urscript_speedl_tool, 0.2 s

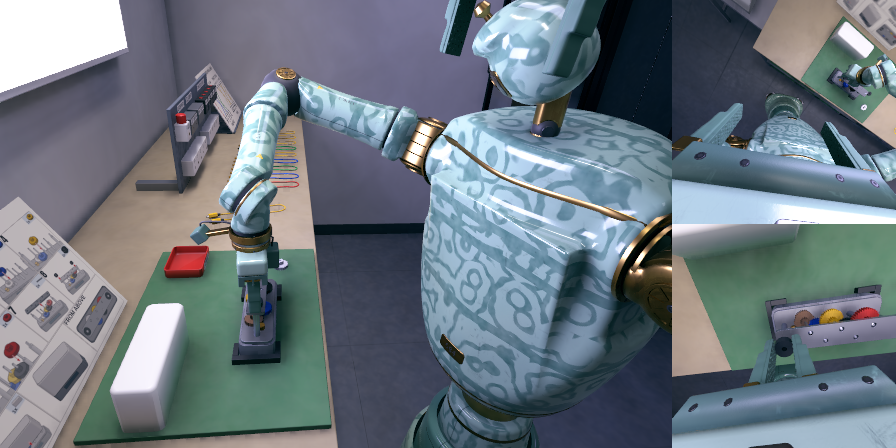R -128 493 600, -1 100 0, -19 0 98, 23. L 141 36 384, -15 99 -8, -44 0 90, 110. Base. Camera 631, 2 48 88, 100 -4 0

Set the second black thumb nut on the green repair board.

speedl(in_tool([0.000, 0.000, 0.000, 0.00, 0.00, 0.00]), a=5) # right
rq_move(223) # right
speedl(in_tool([0.000, 0.000, 0.000, 0.00, 0.00, 0.00]), a=5) # left
rq_move(0) # left
set_base([0.000, 0.000, 0.00])
